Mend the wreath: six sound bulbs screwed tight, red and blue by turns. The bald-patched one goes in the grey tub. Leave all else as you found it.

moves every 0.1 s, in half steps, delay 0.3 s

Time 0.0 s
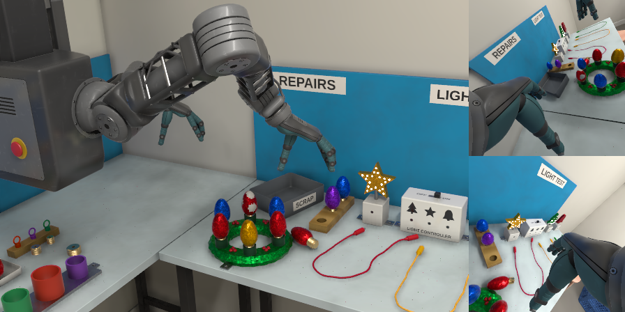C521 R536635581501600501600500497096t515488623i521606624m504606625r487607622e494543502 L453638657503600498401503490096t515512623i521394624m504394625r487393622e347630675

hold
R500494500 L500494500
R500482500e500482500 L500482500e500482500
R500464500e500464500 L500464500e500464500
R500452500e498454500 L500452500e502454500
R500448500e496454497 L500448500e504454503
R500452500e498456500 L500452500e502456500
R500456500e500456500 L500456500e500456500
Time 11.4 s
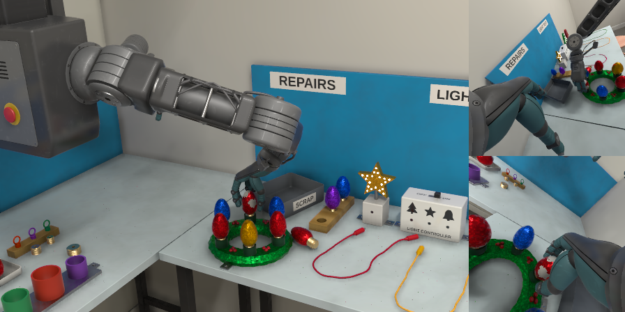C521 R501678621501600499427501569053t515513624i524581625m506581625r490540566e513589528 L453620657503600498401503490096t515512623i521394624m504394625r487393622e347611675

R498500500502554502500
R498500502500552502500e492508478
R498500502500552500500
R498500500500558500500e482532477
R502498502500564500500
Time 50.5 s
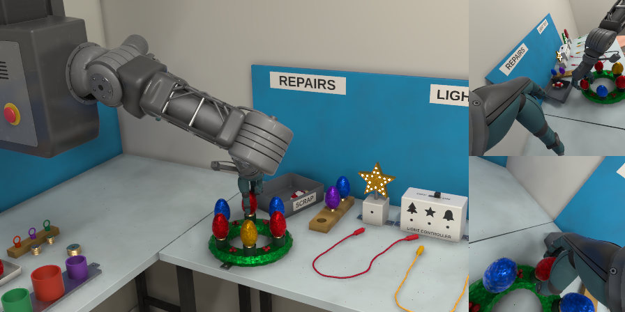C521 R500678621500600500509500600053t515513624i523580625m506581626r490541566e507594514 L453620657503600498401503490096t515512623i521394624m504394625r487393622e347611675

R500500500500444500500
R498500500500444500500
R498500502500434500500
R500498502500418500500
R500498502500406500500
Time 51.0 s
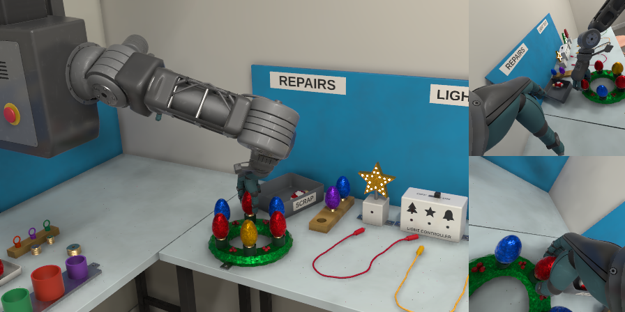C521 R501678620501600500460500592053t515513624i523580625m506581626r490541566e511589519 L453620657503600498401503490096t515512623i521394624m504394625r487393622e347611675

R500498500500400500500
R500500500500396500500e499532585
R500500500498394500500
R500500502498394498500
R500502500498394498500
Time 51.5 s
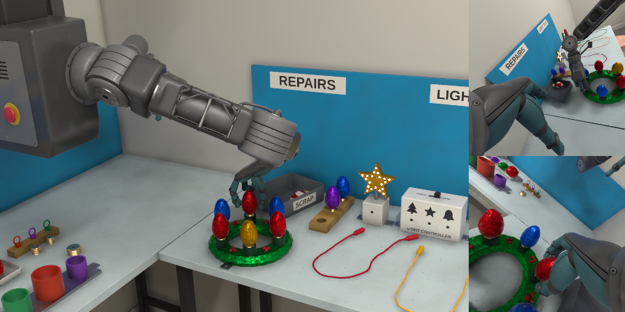C521 R500678621500600501406500535053t515513624i523581625m506581626r490541566e511597531 L453620657503600498401503490096t515512623i521394624m504394625r487393622e347611675

R500502500498394498500e492504580
R502500500498392498500
R502500500498398498500t500505500i500495500m500495500
R502502498500412498500
R500502498500430498500t500505500i500495500m500495500
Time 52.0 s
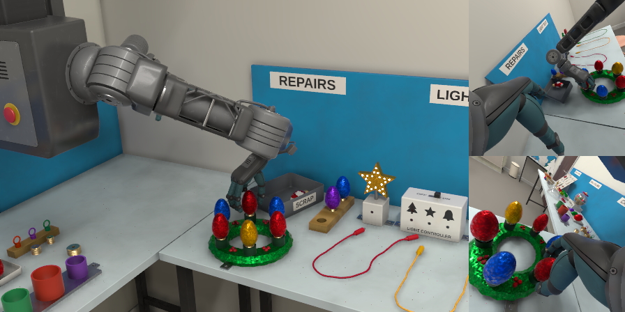C521 R500678621499600501419500442053t515513624i523581625m506581626r490541566e509602554 L453620657503600498401503490096t515512623i521394624m504394625r487393622e347611675

R500500500500454498500t500504500i500495500m500495500e501488516
R500500502500474498500t500504500i500495500m500495500
Rt500499500i500495500m500495500
Rt500503499i500498499m500498499
Rt500515497i499493498m500494497r500500498
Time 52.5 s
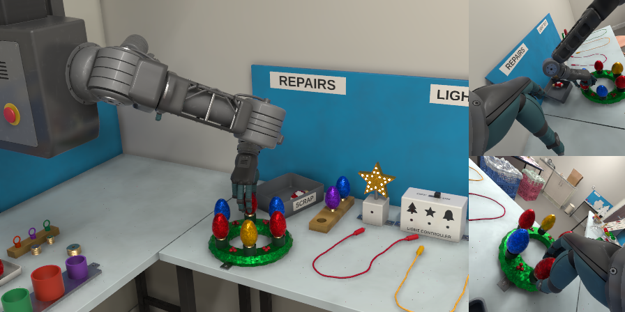C521 R500677621500600500470500405041t515518624i523574626m506574626r490541566e508600563 L453620657503600498401503490096t515512623i521394624m504394625r487393622e348611675

R502500500500500500500t501527493i499489497m500490496r500500497
R500500500t501529492i499487497m500487496
R500500500500504500500t502535488i498483495m500483494r500500497
R500500500500514500500t503536487i498482495m499482494r500500497
R500500500500530500500t503538486i498480494m499480493e503498494
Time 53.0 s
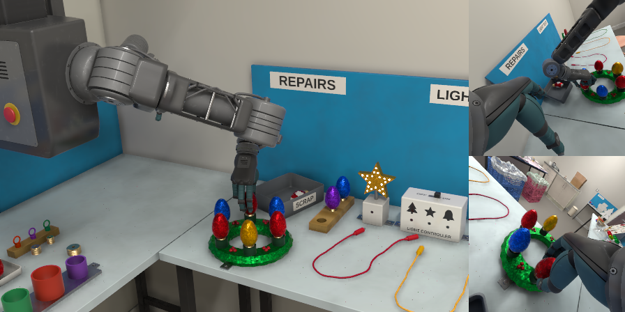C521 R500678621500600500473500404036t516520624i524572625m506572625r490541564e508600563 L453620657503600498401503490096t515512623i521394624m504394625r487393622e347611675

R498500500500554500500r500500497
R498500500500574500500
R500500500500592500500
R500500500500602500500t504538486r500501497
R500500500502606502500e512494431
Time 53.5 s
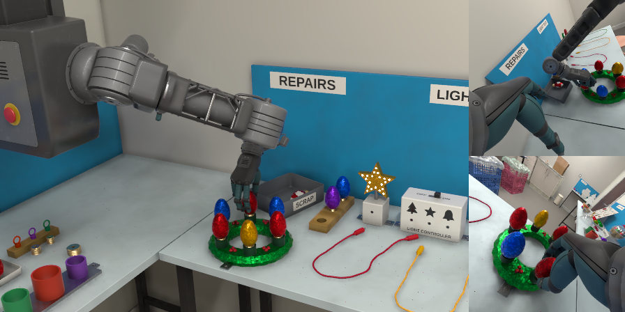C521 R500678621500600500445500416035t515521624i524571625m506572625r490541560e509600562 L453620657503600498401503490096t515512623i521394624m504394625r487393622e347611675

R500500500502606502500
R500500500500606500500r500501499
R500500500500604500500
R500500500502604500500
R500500500502602500500e504462421
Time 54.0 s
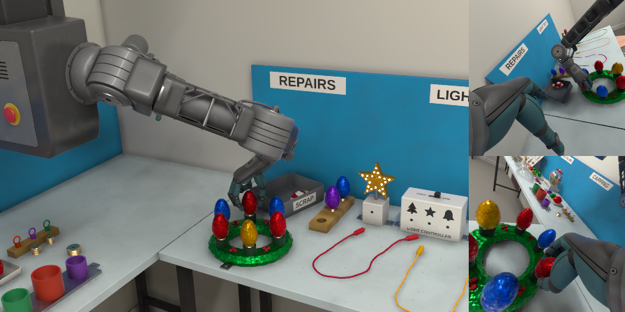C521 R500678621500600500400500495035t515521624i525571625m506572625r490542556e511600546 L453620657503600498401503490096t515512623i521394624m504394625r487393622e347611675

R500500500502594500500
R502500500500586500500
R502500500500574500500
R500500500502562500500
R500500498502556500500
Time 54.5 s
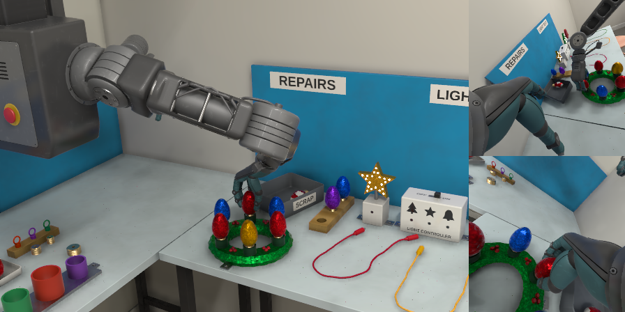C521 R500678621501600500430501571035t515521624i525571625m506572625r490542556e512592525 L453620657503600498401503490096t515512623i521394624m504394625r487393622e347611675

R500500500500556502500e493500481
R500500500500556502500e486516477
R500500500500558500500e480530476
R500500500500558500500e476542477
R500500500500566500500e469554480
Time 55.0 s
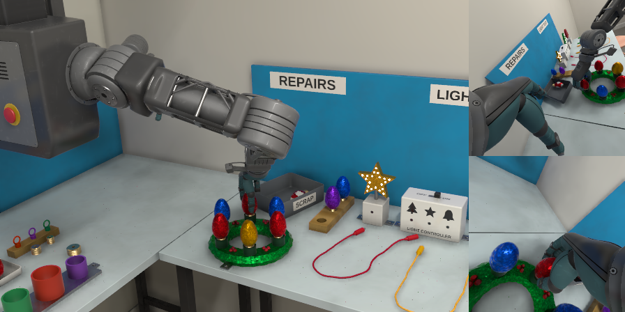C521 R500678621500600499486501599035t515521624i525571625m506572625r490542556e511588518 L453620657503600498401503490096t515512623i521394624m504394625r487393622e348611675

R500500500500580500500
R500500500502594498500
R502500500502602498500
R502500500500606500500
R502500500500608500500
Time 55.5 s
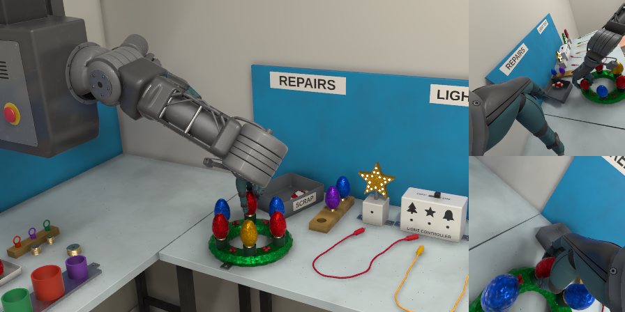C521 R500679621499600500547501588035t515521624i525571625m506572625r490542556e504600513 L453620657503600498401503490096t515512623i521394624m504394625r487393622e347611675

R502500500500604500500t505538486r499501500e435592572
R500500498498592500500
R500500498498576500500t509539486i496481495
R501500496498552500500
R501500494498530500500t518538486m499478492
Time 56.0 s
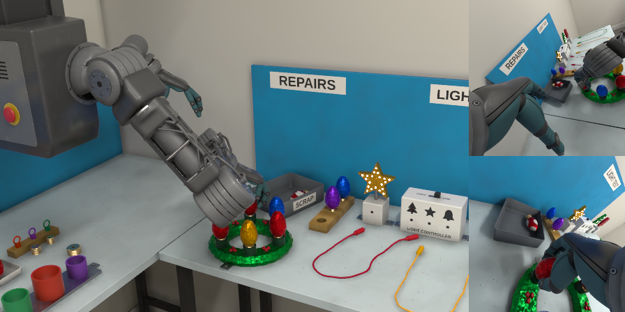C521 R500679621499600501599501513035t511521624i525570625m507573625r490543556e487626524 L453620657503600498401503490096t515512623i521394624m504394625r487393622e347611675

R499500492498516500500t522538485m498477491
Rt525538485
hold
Rt527539485i495483494
R499498492t517526493i497488496m499485495
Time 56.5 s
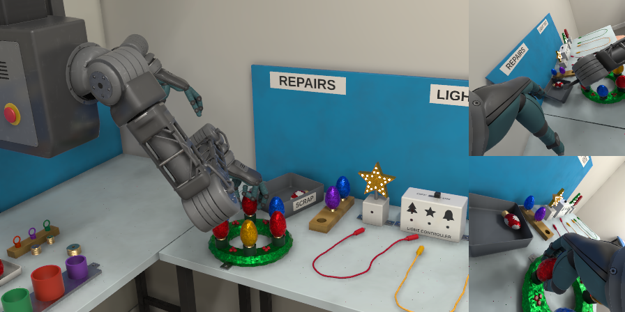C521 R500679622500600501598500481032t502523622i526568625m507573625r489543556e479634534 L453620657503600498401503490096t515512623i521394624m504394625r487393622e348611675

Rt505506499i499497499m500496499
R499496492t500498500i500502500m500501500
Rt500496500i499504500m500503500
R501492492498504502500t501493500i499506500m500506500r500499501
R500484498500506502500t507483501i500516500m500515500r500498505
R498474500500508500500t509487502i498516500m500509500r501497507
R498464498500508500500t509493501i497509500r501498507e507496507
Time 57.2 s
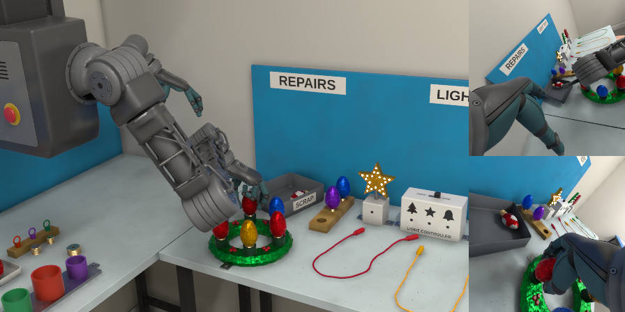C521 R500678621500600500598500479039t503519623i527572625m506576626r489543556e479634534 L453620657503600498401503490096t515512623i521394624m504394625r487393622e347611675

R499458496500510500500t506500501e496504510
R499454492500510500500r500500503e431538514
R496460467500512500500t502501500i500499500e375560505
R493468434498516500500e362550488
R498478406498516500500e378530465
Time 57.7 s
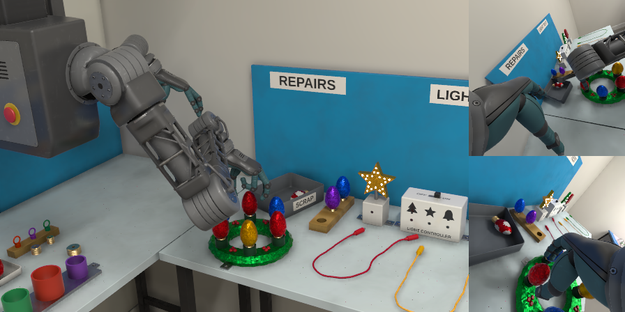C521 R500669620500600501596500472065t513507624i524586625m506586626r490540564e479634536 L453620657503600498401503490096t515512623i521394624m504394625r487393622e347611675

R501490391498512500500e403510436
R498500384498510498500
R497502388498510498500
R498508404498508498500
R497518424498506500500t500505500i500495500m500495500
